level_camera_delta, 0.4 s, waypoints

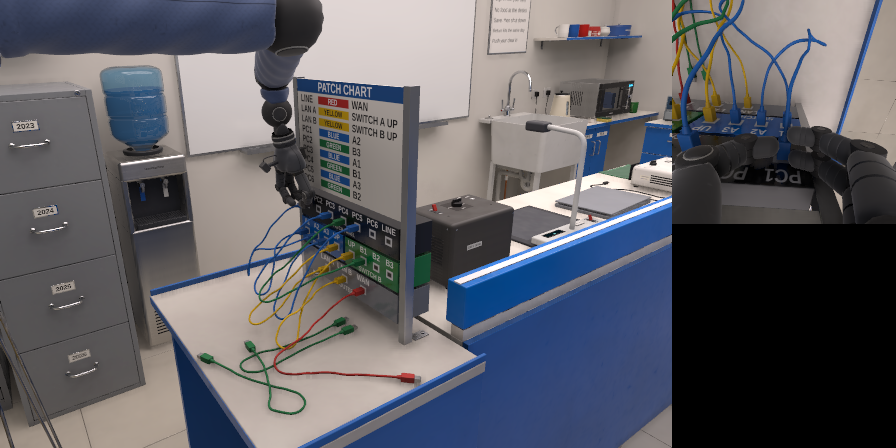R -109 421 1313, 17 98 11, -57 1 82, 9, tips 0 -17 158, 15 12 159, -15 16 160. Base. Camera 1464, -1 34 94, 100 2 0

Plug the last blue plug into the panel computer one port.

R500500500500500500517t500493501i500510501m500509500 B500500500
